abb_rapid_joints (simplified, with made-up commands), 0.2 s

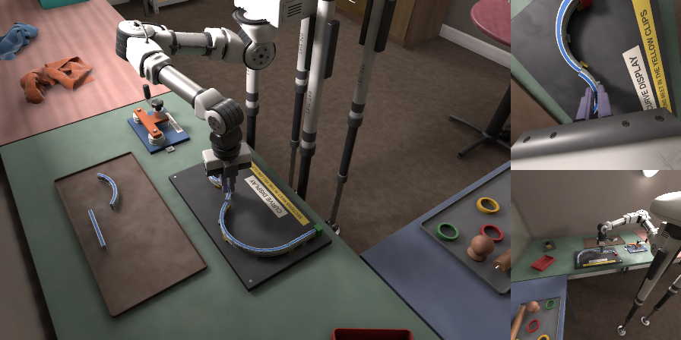R joints 19 105 -91 119 -78 82 31, 560 282 52, 1 0 -100, -93 37 0, 8. Torso joints 609. Base. Camera 971 872 809, -47 -55 -70, -77 64 1
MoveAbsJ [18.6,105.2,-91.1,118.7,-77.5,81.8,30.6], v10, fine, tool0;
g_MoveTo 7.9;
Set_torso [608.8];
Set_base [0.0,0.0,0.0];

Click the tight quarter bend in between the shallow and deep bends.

MoveAbsJ [18.4,104.6,-92.3,118.9,-78.6,80.9,30.8], v50, fine, tool0;
g_MoveTo 0.0;
Set_base [0.0,0.3,0.0];
